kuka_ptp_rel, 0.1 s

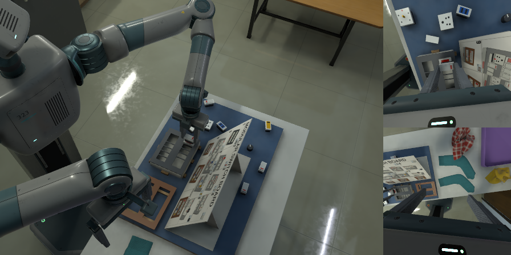R joints 124 21 -99 85 -59 97 -117, 595 -78 1279, 0 0 -100, 0 -100 0, 128. L joints 97 75 -115 133 -101 76 -16, 408 384 913, 0 1 -100, 97 25 0, 44. Torso joints 742. Base. Camera 892 -219 2133, -35 44 -83, 76 65 3

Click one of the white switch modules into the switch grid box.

L: PTP_REL {A1 -0.19, A2 -0.17, A3 0.04, A4 -0.05, A5 -0.15, A6 -0.09, A7 0.17}
L: GRIP(31.8)
